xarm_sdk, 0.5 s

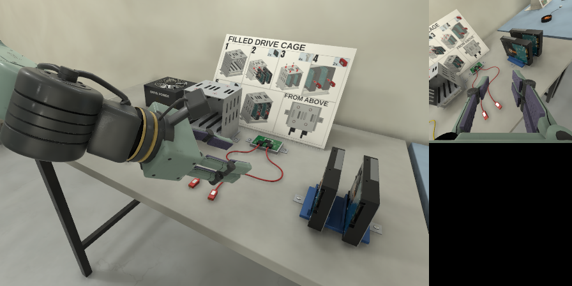R 604 -371 148, 67 -56 -49, -74 -55 -38, 46. Base. Camera 282 -429 368, 83 21 -51, 27 -96 4
arm.set_servo_cartesian([604.1, -371.0, 147.9, -142.5, -51.5, -84.4])
arm.set_gripper_position(326)
base.move(0.0, 0.0, 0.0)

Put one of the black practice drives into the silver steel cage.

arm.set_servo_cartesian([578.5, -497.1, 110.4, -164.0, -68.1, -37.2])
base.move(-0.1, 0.0, 0.0)
